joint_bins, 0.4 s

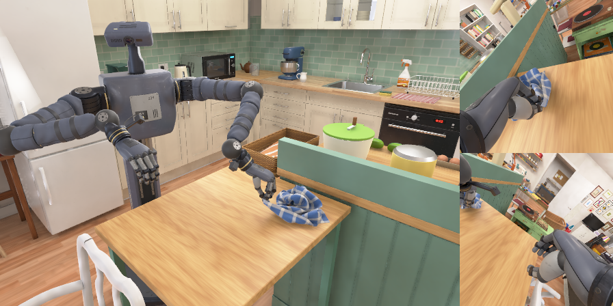R joints 76 55 -73 124 48 -64 56, 542 -137 238, 23 13 -96, 91 31 26, 30, tips 15 24 124, 21 69 126, 4 69 125, -12 70 122, -28 71 109. L joints 95 31 -121 88 52 -77 121, 639 248 80, 11 6 -99, -64 -76 -12, 0, tips 14 -42 125, 23 -50 126, 4 -49 125, -13 -47 121, -28 -49 109. Torso joints 751. Base. Camera 1395 -362 679, -78 48 -40, 53 85 -2

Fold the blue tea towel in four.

128 128 128 128 128 128 128 80 128 128 128 128 128 128 128 128 128 128 128 128 128 128 128 139 130 128 152 113 124 122 0 128 128 128 128 128 128 128 128 128 128 128 128 128 128 128 128 128 128 128
